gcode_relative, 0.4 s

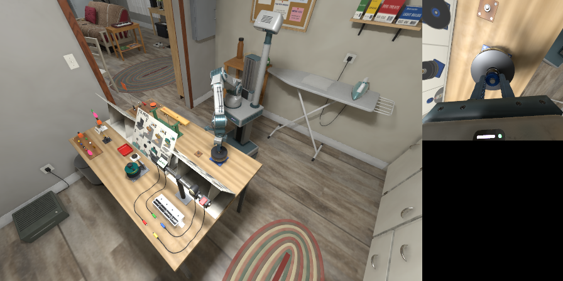R 545 386 940, 0 2 -100, -82 -58 -1, 28. Base. Camera 1063 966 1811, -42 -55 -72, -79 62 -1

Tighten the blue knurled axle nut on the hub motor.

G91 G1 X-0.7 Y0.4 Z-0.2 A-0.5 B0.3 C-45.2 S0.0
